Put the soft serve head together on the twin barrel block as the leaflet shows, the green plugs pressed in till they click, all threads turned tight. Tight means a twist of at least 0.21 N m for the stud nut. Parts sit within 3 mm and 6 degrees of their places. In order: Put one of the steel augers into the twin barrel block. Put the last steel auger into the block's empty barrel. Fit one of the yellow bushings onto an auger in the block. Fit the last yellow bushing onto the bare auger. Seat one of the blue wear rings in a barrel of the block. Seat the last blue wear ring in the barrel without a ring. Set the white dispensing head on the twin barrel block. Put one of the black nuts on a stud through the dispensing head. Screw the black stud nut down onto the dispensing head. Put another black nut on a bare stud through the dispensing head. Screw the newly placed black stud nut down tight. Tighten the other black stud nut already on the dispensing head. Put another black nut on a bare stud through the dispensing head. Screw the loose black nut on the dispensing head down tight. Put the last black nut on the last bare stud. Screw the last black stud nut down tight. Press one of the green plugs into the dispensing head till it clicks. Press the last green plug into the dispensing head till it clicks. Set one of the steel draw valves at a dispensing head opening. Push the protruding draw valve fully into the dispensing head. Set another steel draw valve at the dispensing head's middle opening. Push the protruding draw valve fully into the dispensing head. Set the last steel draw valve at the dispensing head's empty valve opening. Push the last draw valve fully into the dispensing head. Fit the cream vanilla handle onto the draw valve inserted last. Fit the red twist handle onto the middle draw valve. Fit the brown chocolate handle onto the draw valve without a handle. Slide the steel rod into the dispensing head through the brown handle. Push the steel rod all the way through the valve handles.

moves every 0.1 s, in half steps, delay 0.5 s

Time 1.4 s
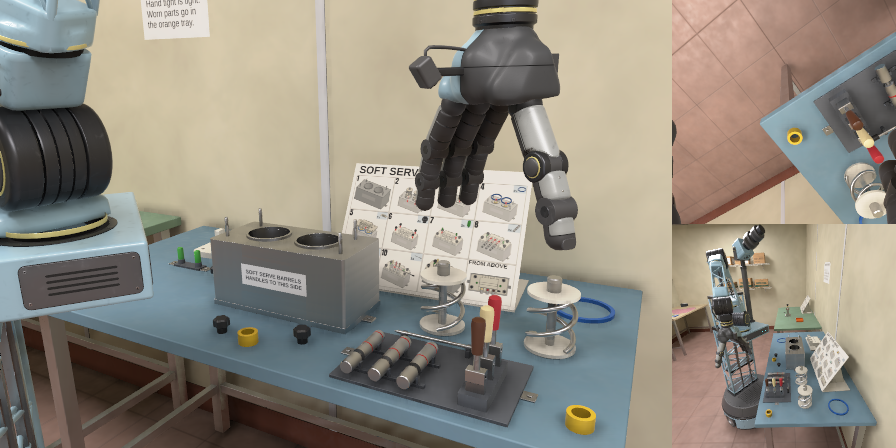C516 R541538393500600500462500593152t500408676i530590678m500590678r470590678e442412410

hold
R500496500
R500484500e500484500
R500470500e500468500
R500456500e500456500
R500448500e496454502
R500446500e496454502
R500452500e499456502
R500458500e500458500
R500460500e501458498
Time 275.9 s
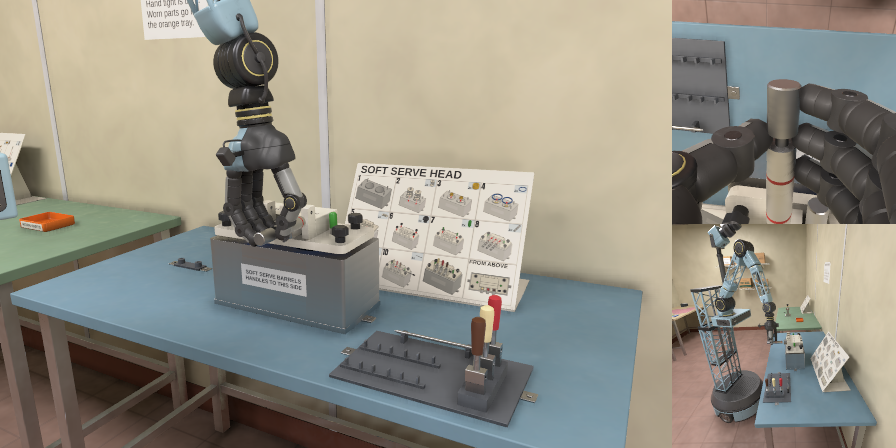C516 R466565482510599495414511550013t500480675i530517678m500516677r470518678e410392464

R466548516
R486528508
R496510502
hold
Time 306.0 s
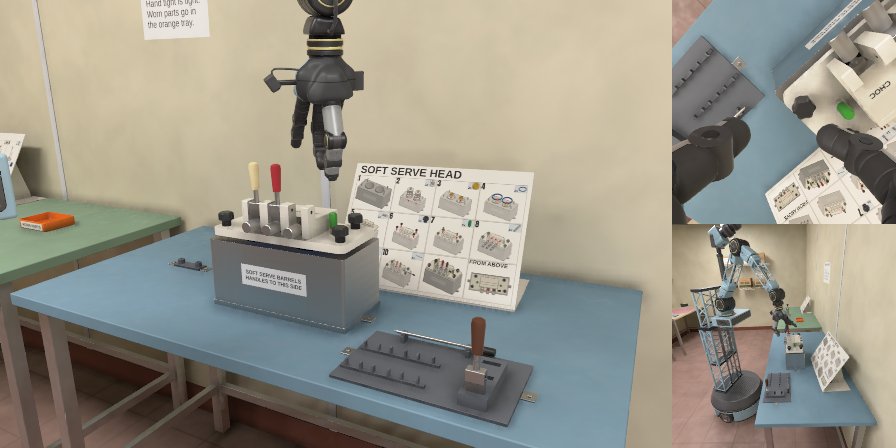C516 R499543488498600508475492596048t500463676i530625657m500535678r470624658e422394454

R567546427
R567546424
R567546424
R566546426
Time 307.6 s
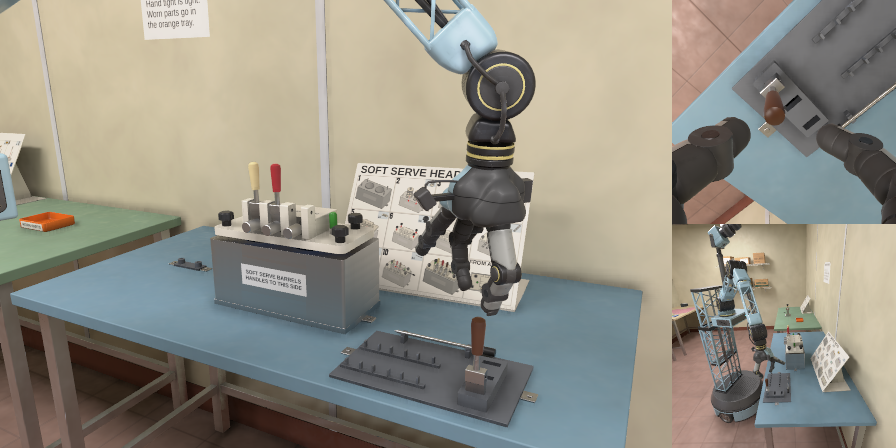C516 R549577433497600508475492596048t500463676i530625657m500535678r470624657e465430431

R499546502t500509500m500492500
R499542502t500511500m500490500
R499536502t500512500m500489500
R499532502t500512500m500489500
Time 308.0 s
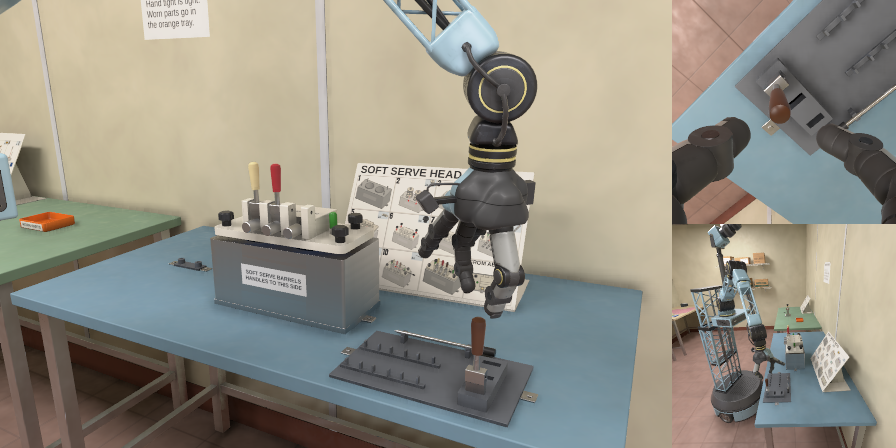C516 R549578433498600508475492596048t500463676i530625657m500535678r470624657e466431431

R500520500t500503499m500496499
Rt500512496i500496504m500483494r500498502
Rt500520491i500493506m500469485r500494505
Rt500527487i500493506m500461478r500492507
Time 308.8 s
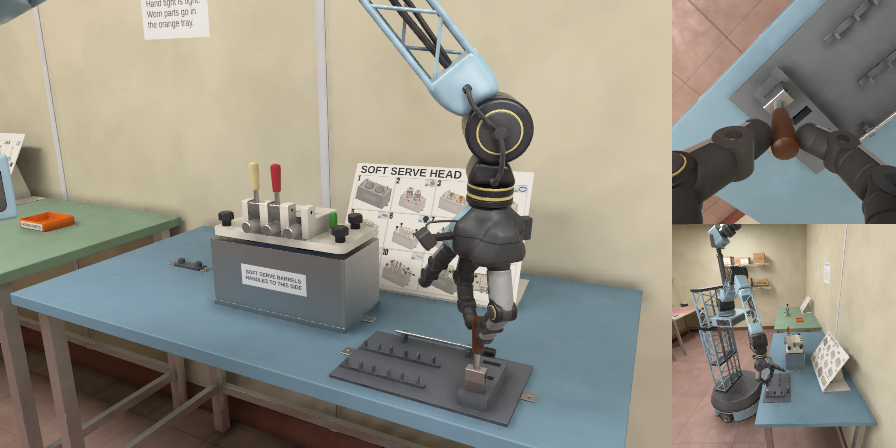C516 R549590433498600508476492597014t500480675i530621660m500517677r470622659e470438431

R499456502i500492505r500493504
R494444506i500493504
R486444515i500493504r500494503
R470448536r500493504e466452528
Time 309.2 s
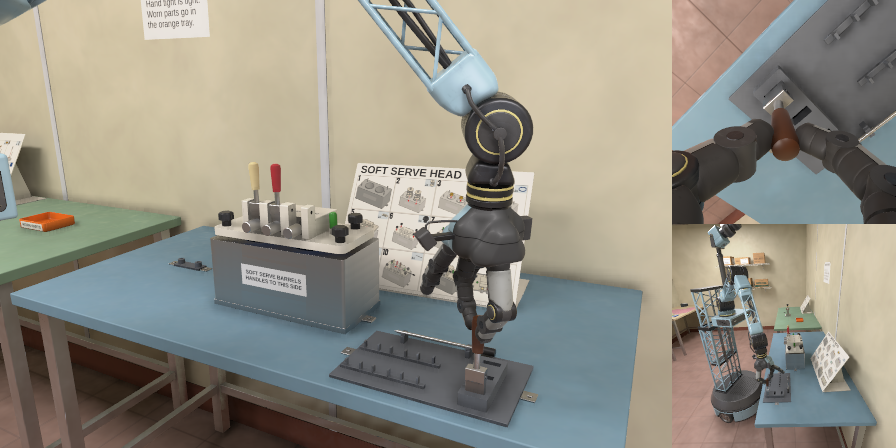C516 R549590433498600508476492597013t500481675i530612667m500517677r470612667e470438431

R453448556
R443444568i500497501r500495502
R439444570
R438442572
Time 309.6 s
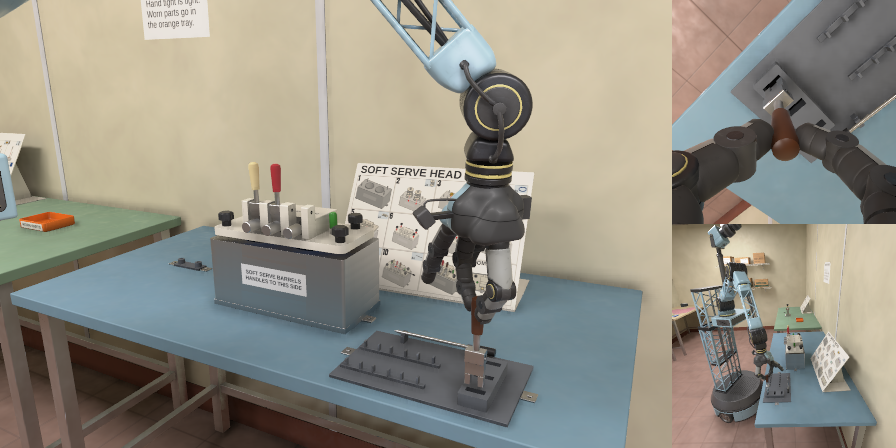C516 R548580435499600508475492597013t500481675i530603673m500517677r470604672e466431431

R439444575i500497501r500498501
R440442573
R438444572e439452533
R438442572502500501500e438454532
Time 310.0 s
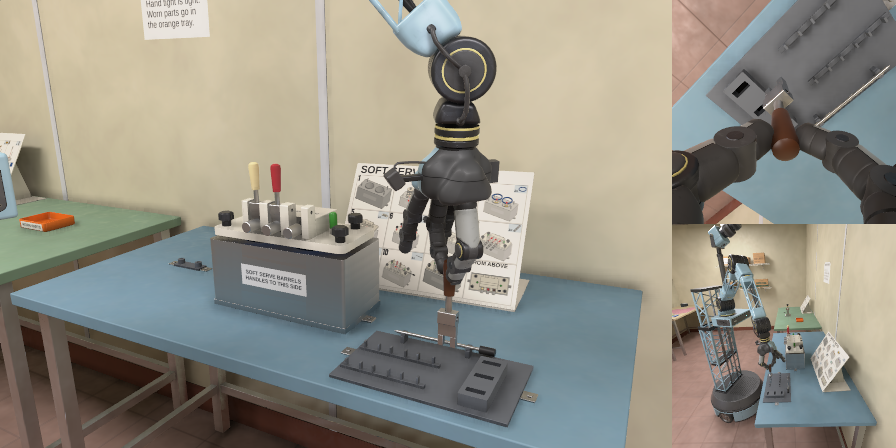C516 R539570446499600508476492597013t500481675i530598675m500517677r470597675e459422437

R439442575
R440442573
R438444572
R438444572501498503500
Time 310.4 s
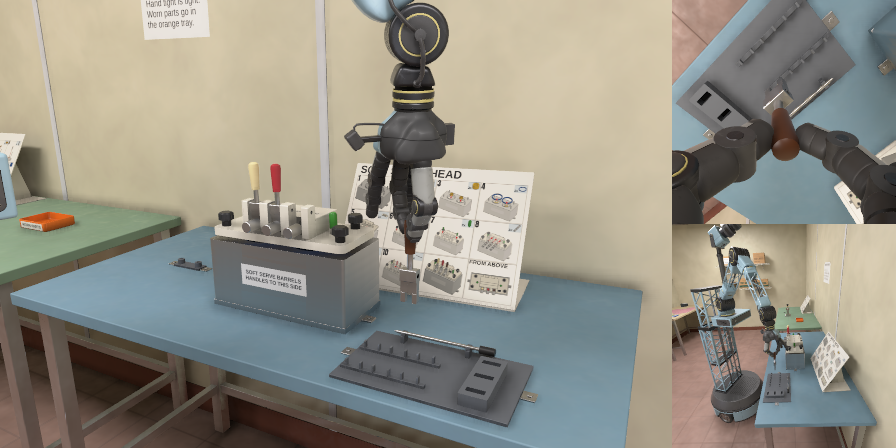C516 R524557462499600508476492597013t500481675i530595676m500517677r470595676e443407446

R439442575
R440444573
R437444574
R437446574
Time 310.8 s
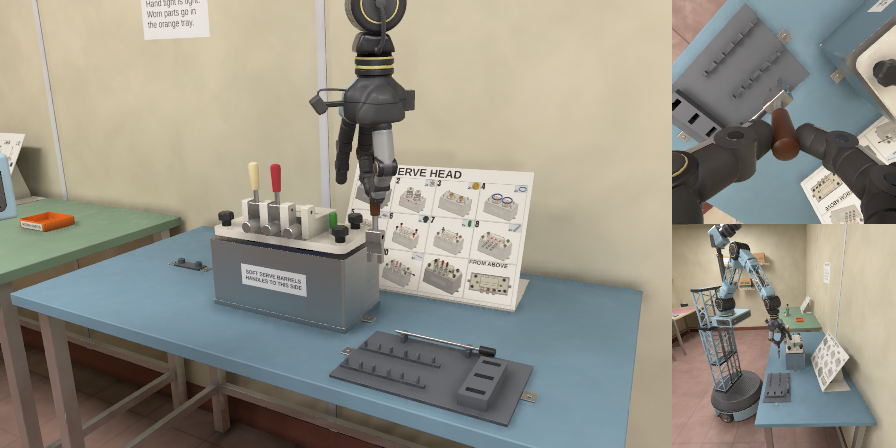C516 R511545477499600508476492597013t500481675i530595676m500517677r470595676e430398451

R436452576
R436468576e453484518
R439484575e463490522
R450504561502500501500e477498521
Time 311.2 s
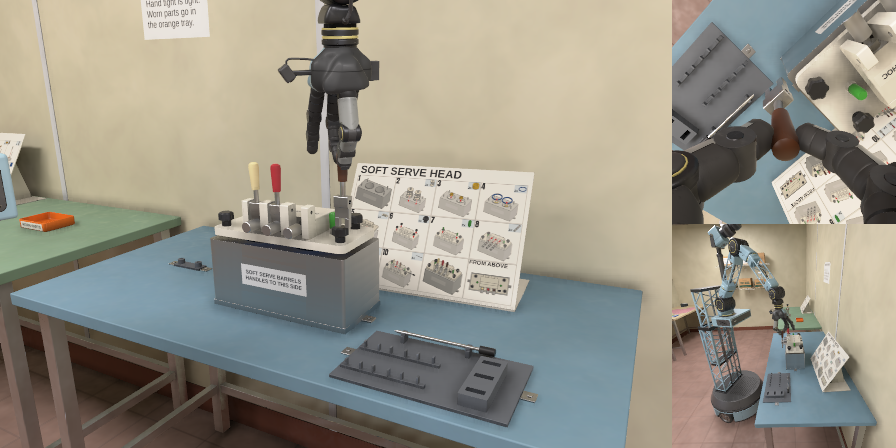C516 R498534493499600508475491596013t500481675i530595676m500517677r470595676e417391453

R465514544e489502517
R482512522
hold
hold
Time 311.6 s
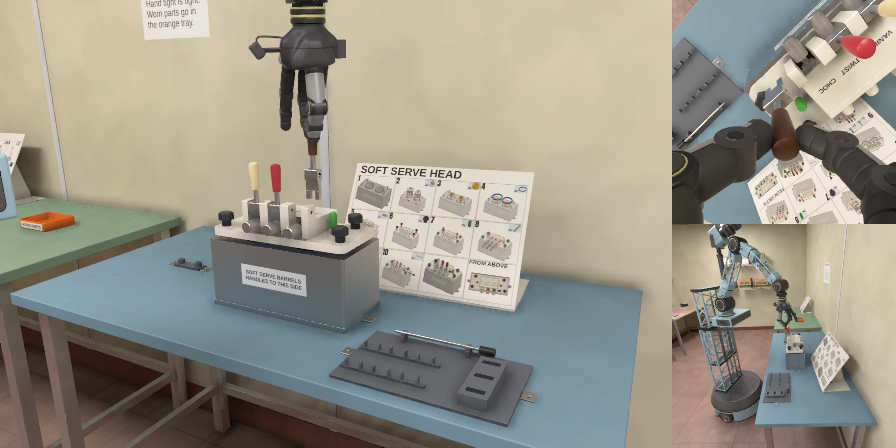C516 R485527508498600508475492596013t500481675i530595676m500517677r470595676e407387456

hold
R500500500
hold
hold
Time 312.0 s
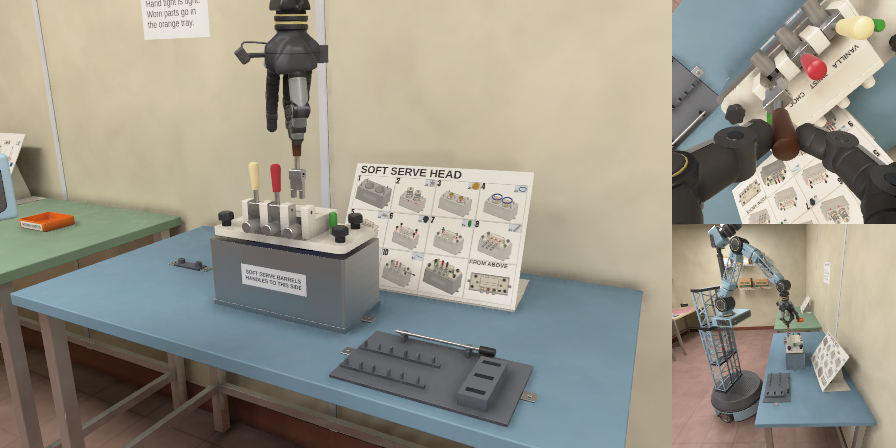C516 R480529514498600509475491596013t500481675i530595676m500517677r470595676e405388459

R498500499
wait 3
R500514500
R500528500
R500538500
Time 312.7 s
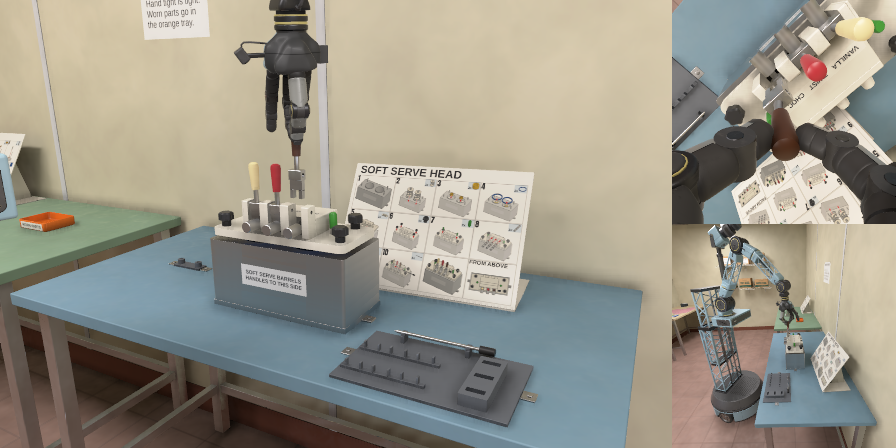C516 R480529514498600509475491596013t500481675i530595676m500517677r470595676e405388459

R500536500501500498500
R501538498
R501540498
R501540498
R500532500
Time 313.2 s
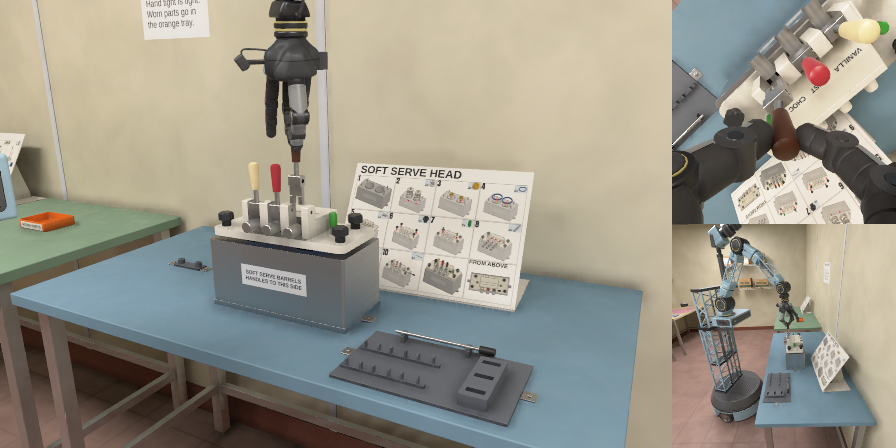C516 R480534514498600509475491596013t500481675i530595676m500517677r470595676e408389460

R498528499
R500526500
R500518500
hold
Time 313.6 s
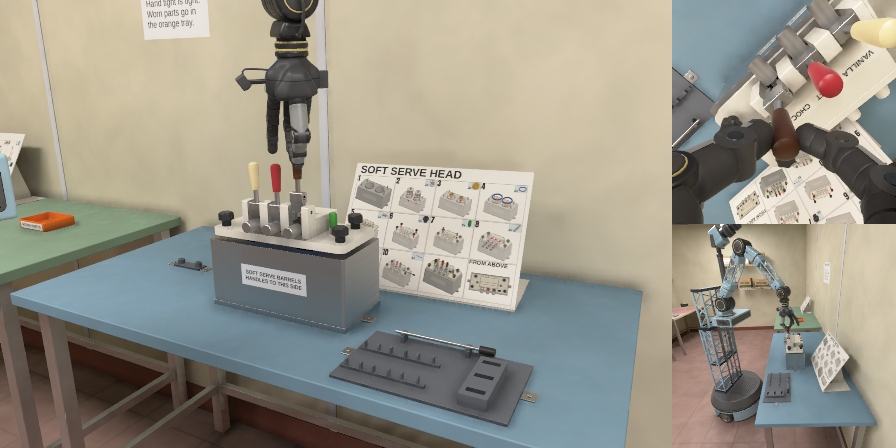C516 R480542514498600509475491596013t500481675i530595676m500517677r470595676e412392463

hold
hold
Rt500519492m500470486
R500500500500502500500t500507498m500489497
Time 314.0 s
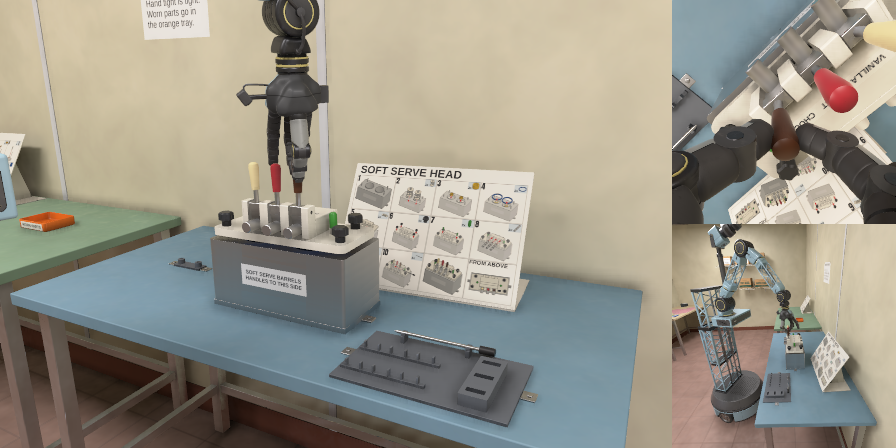C516 R480547514499600509475491596013t500481675i530595676m500517677r470595676e414394465

Rt500499500m500500501
Rm500501500
R500500500t500499499
Rm500500499
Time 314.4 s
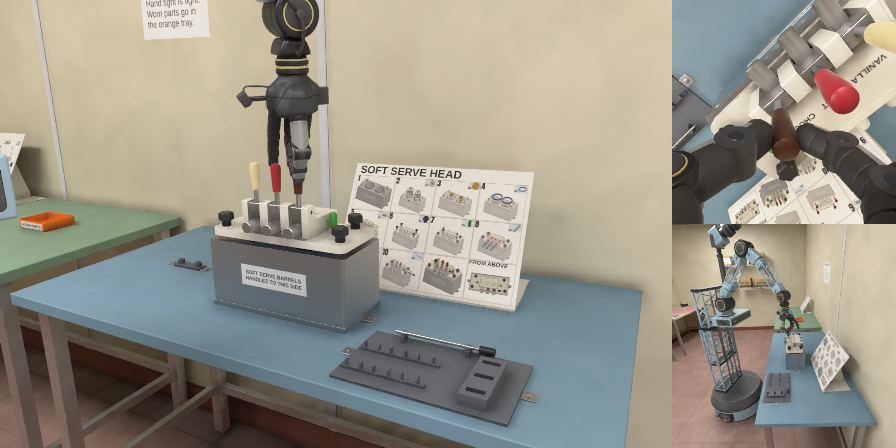C516 R480547514499600509475490596013t500481675i530595676m500517677r470595676e414394464

R500496500t500497500m500502499
R500490500t500493500i500510495m500506499r500510495
R500472500t500493501i500519489m500506500r500517491
R501456498i500520488r500520488
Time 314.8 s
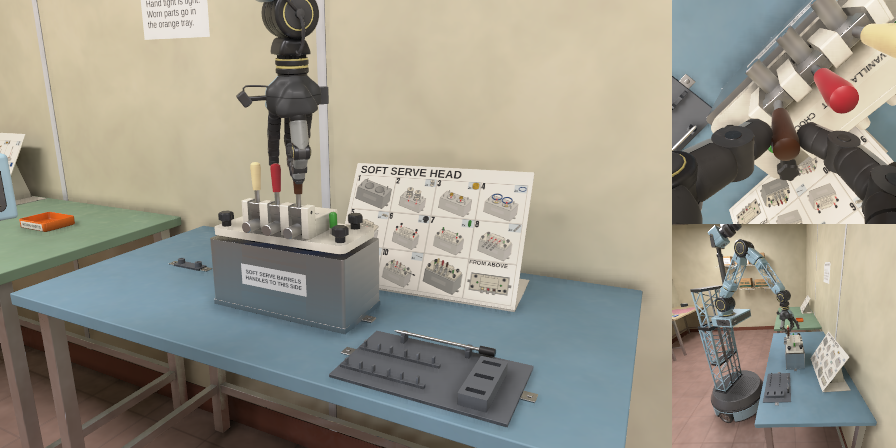C516 R480547514499600509476490597017t500479675i530595676m500520678r470595676e414394465

R505452496498506499500i500517488m500502501r500516489
R508460495497512501500i500511492r500513490
R507476497i500507494r500509493
Ri500504497
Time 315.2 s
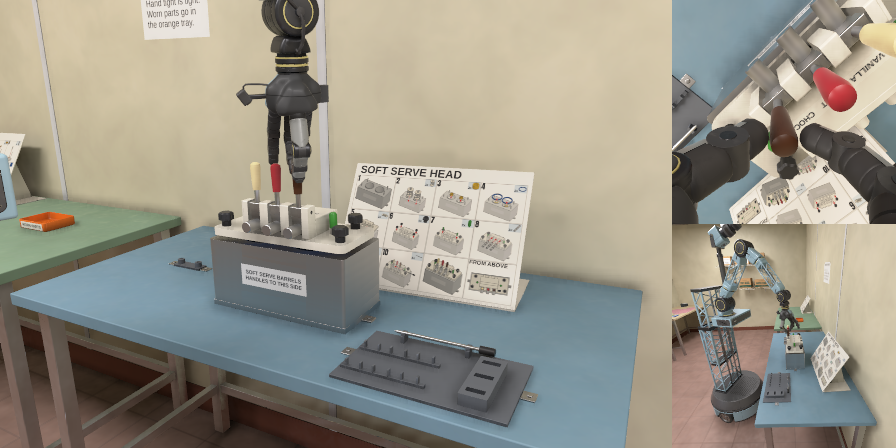C516 R480545514499600509476490597027t500474675i530604671m500524677r470604672e413393464

R500500500500500500500i500502498r500502498
hold
hold
Rt500490504m500509503r500503497
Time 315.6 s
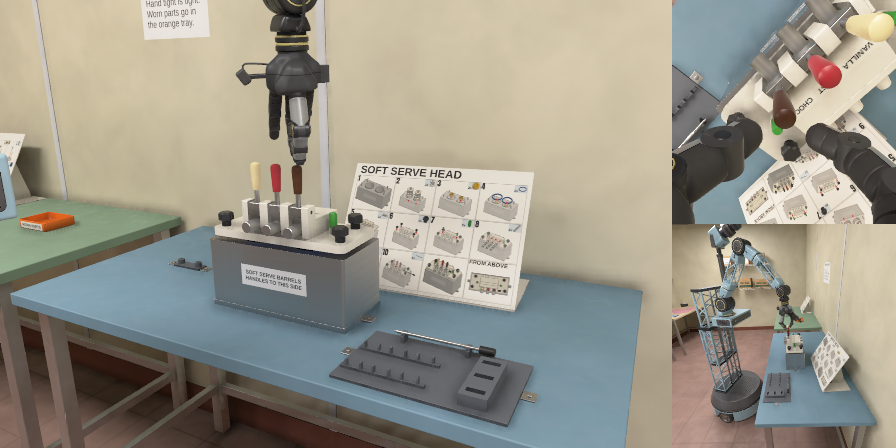C516 R481536513499600509481491598032t500472676i530622659m500527678r470622659e409390461

Rt500470507i500503497m500530506r500504496
Rt500450504i500503497m500550503
Rt500448497i500503497m500550497
Ri500503497m500534494r500503497
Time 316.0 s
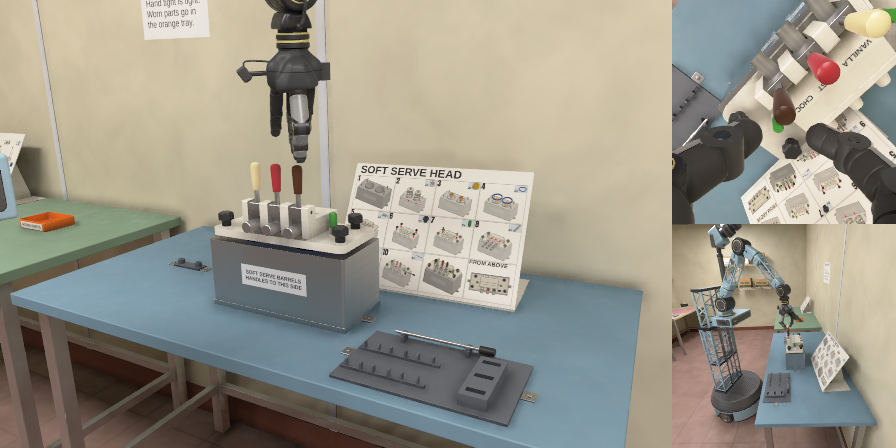C516 R481536513499600509481491598032t500472676i530620661m500527678r470622660e409390461

Rt500480494i500503497
Rt500489496i500503497
hold
R501500498500504500500t500499499i500508493m500499499
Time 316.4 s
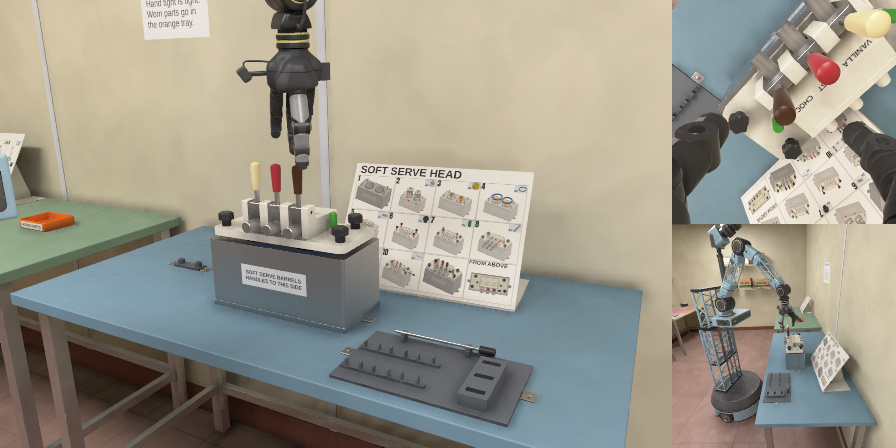C516 R481536513499600509481491598123t500428682i530618662m500574683r470622660e409390461

R510504492500518500500t500505500m500496500
R520508487500532500500t500508500m500493500
R527512484500540500500t500510500m500491500
R528514482500544500500t500510499m500490499
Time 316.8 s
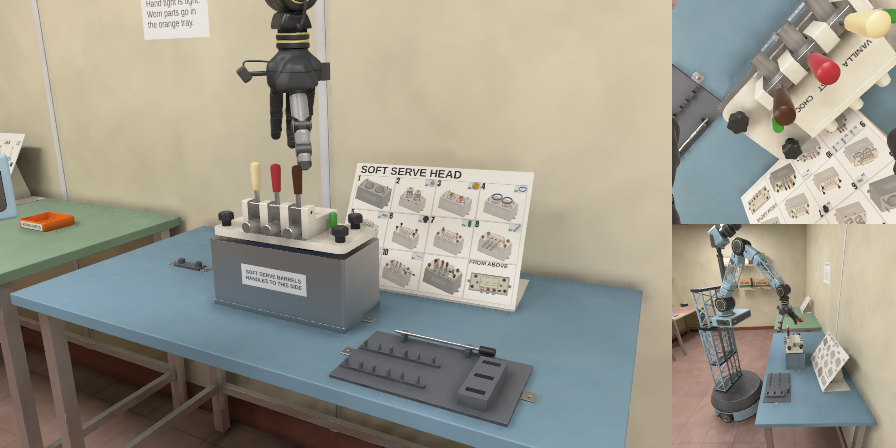C516 R481536513499600509481491598152t500407676i530616665m500590679r470621660e409390461

R528514482500546500500t500509499m500490499
R528516482498546499500t500507499m500490499
R528516482497544501500t500506500m500490500e505514529
R527516484499544502500t500506500m500490500e505516529
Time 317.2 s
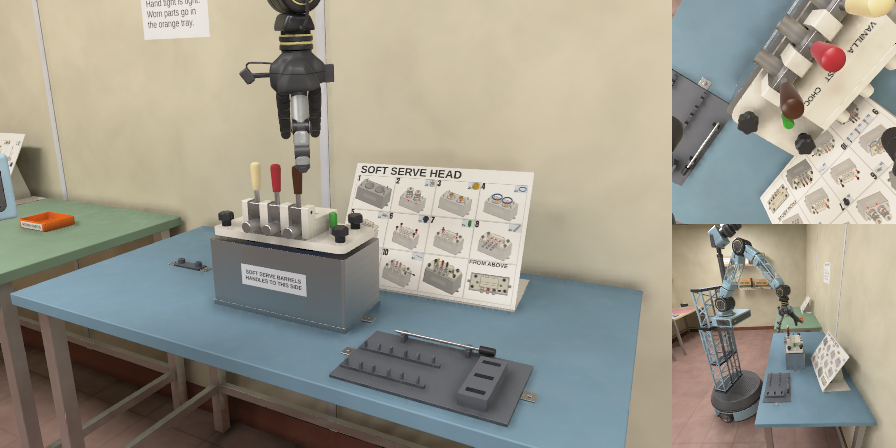C516 R485538511501600509500491600142t500416677i530621661m500582679r470621660e410391463

R528516482500544500500t500507500m500489500e507516523
R526518481498544499500t500508500m500489500e509516522
R528516482498544499500t500508499m500489500e509516522
R528516482500544500500t500509500m500489501e510518525
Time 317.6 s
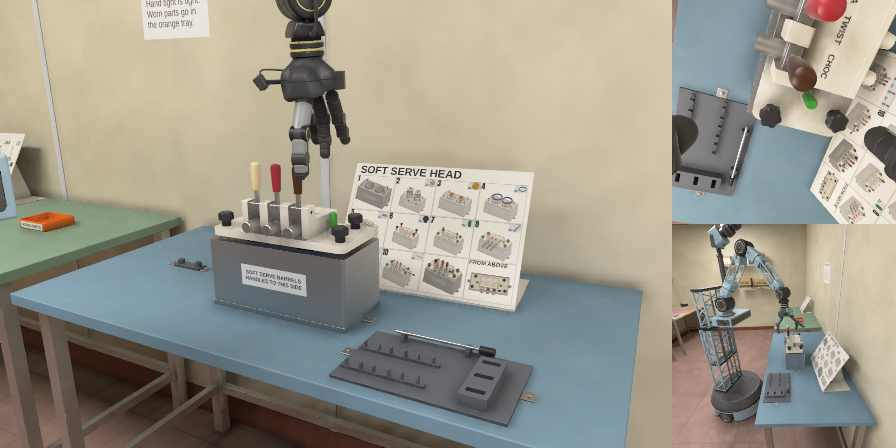C516 R490541507503600507532492594119t500426676i530621660m500568678r470621660e411394467

R528518482500544500500t500509500m500488496e510520525
R528516482500544500500t500509500m500488490
R528518482499544502500t500509500m500489486
R528516482499544502500t500509500m500491487
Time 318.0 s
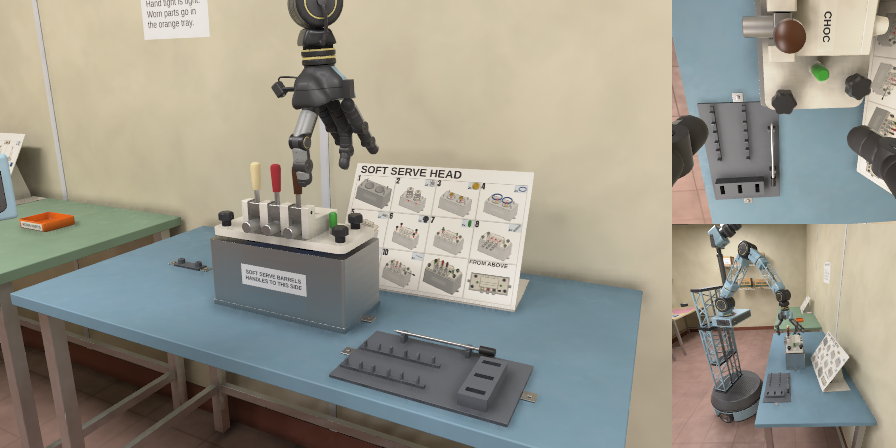C516 R496545504504600505561493579098t500434676i530621660m500555678r470621660e413397472

R527518484500544500500t500509498m500491492
R527516484498544499500t500510492m500490496
R528516482498544499500t500511488m500491499
R528516482500544500500t500511484m500490499
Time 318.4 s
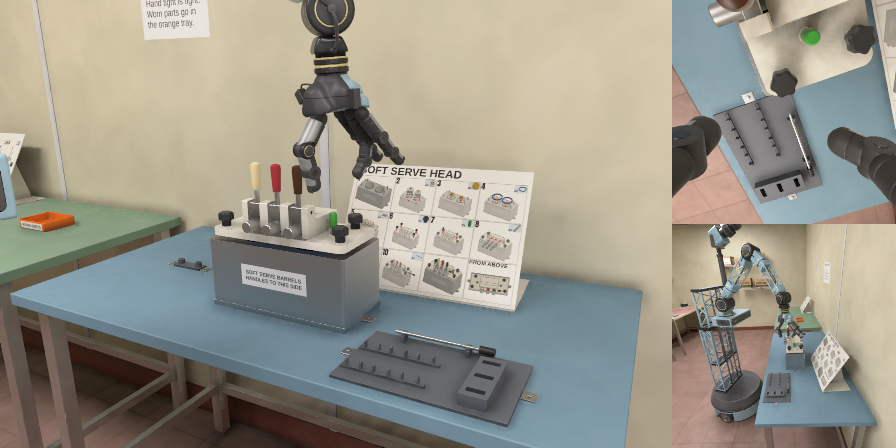C516 R502548500505600504583494555071t500444676i530621660m500538668r470621660e416401477

R527518479500544500500t500510489m500495500
R528516482500544500500t500509494m500495500
R530516483500544500500t500507498m500497500
R528516482502544501500t500506500
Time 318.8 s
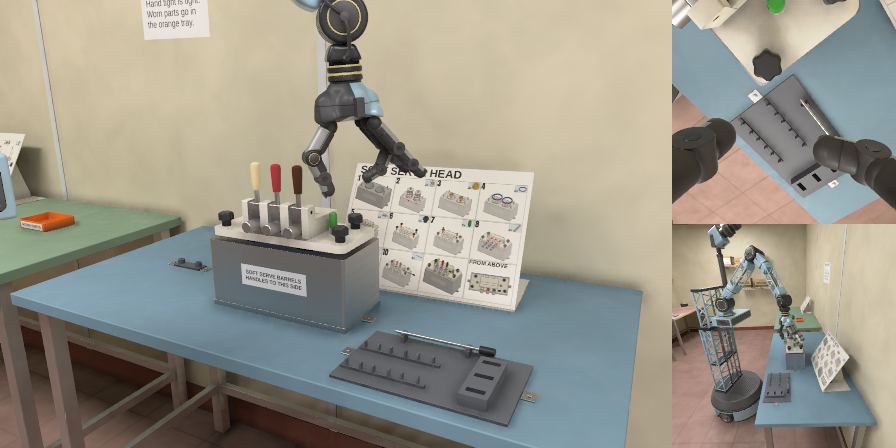C516 R508552496505600501596495526047t500457669i530621660m500527660r470621660e419406482

R529516480502544501500t500505501
R528518482500544500500t500506501m500499500e517534525
R527518484500544500500t500505500e516536527
R527518484500544500500t500505500
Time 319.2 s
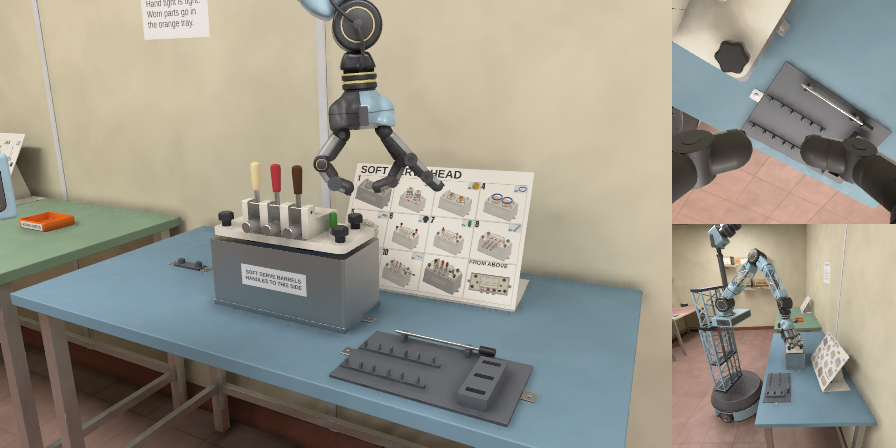C516 R514555493504600500600496494028t500469657i530621660m500520660r470621660e422412486

R529518480500544500500t500501500m500499500
R529522480500544500500t500503498i500502499m500494497r500502498
R528528482502544501500t500502499i500504497m500500501r500504496
R528536482502544501500t500502499i500502498m500498499r500503497
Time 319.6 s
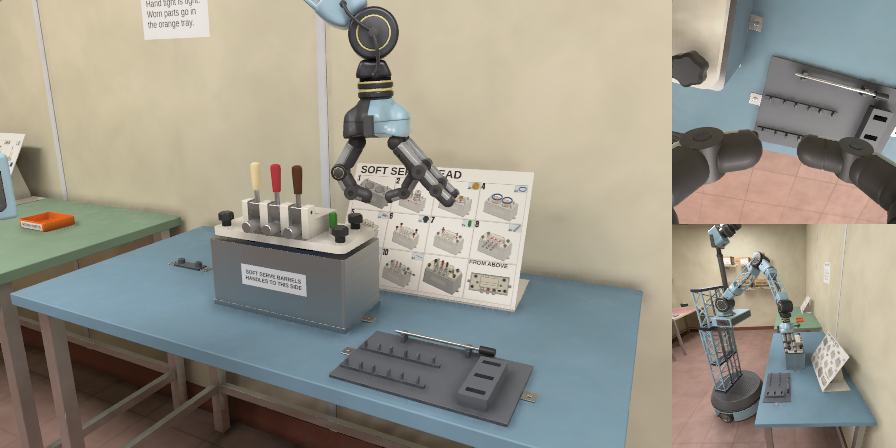C516 R520559489503600499593497462020t500475658i530621660m500519660r470621660e426419491

R529542480500546500500t500501501i500502498m500503502r500505496
R527546484501544498500i500502498m500502501
R527548484501544498500
R529548480501544498500
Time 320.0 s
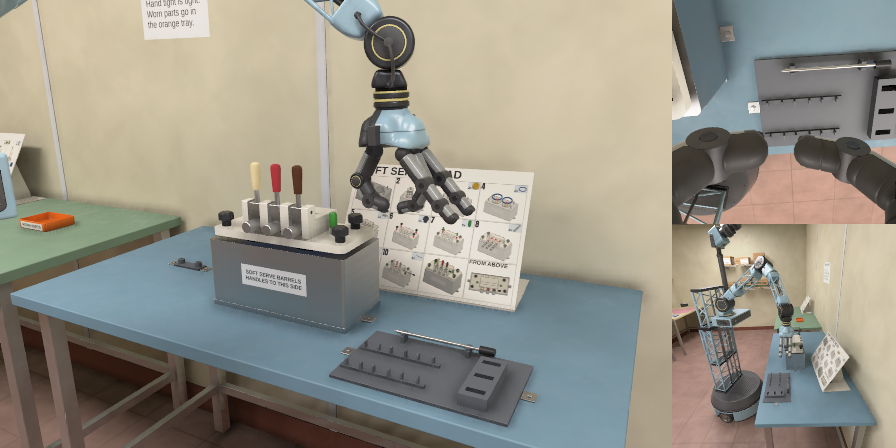C516 R525564485502600498576498435014t500478657i530623659m500516659r470620661e431426494

R529550480500544500500r500503497e531556510
R527548484502544501500e530556509
R527548484503544499500
R528548482501544498500r500503497
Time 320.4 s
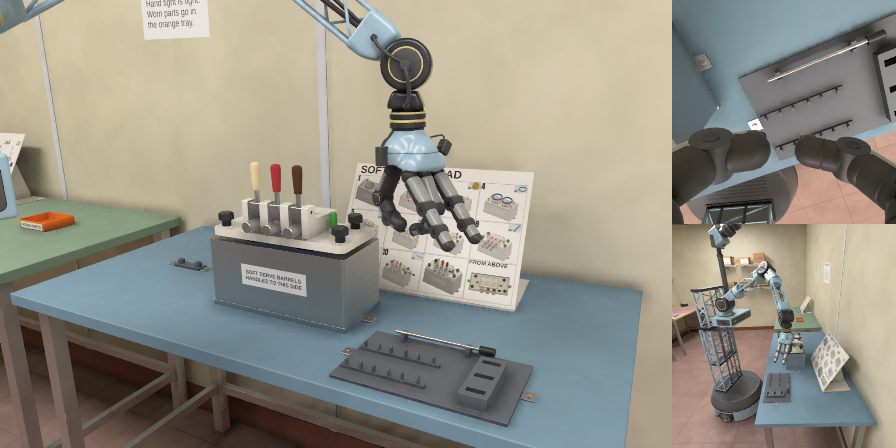C516 R531573482501600498551498414016t500479658i530622659m500518660r470622659e438436496

R527550479501544498500
R528550482501544498500
R529550480501546498500
R528548482501544498500
